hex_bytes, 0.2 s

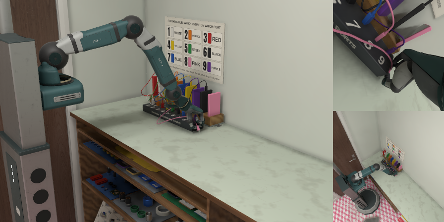R 145 716 1860, 19 97 -16, 79 -5 62, 2, tips 18 35 107, 18 58 108, 6 45 63. Base. Camera 732, 0 32 95, 100 1 0

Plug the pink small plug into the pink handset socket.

800800800800800800FFF800800800800800800800800800800800800
